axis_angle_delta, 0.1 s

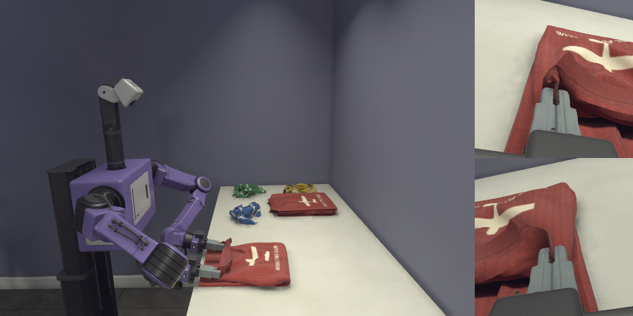R 407 -114 834, 98 -1 -20, -1 -100 0, 4. L 410 82 833, 98 -1 -21, -1 -100 1, 4. Base. Camera 513 -1098 1456, -2 98 -21, 100 1 -3

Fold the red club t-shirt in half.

right position: 0.1 -0.1 -0.1; rotation: 0.22 0.98 0.00 0.5; gripper: 1.5
left position: 0.0 0.0 0.0; rotation: 0.98 -0.21 0.00 0.5; gripper: 1.5
base: 0.0 0.0 0.0
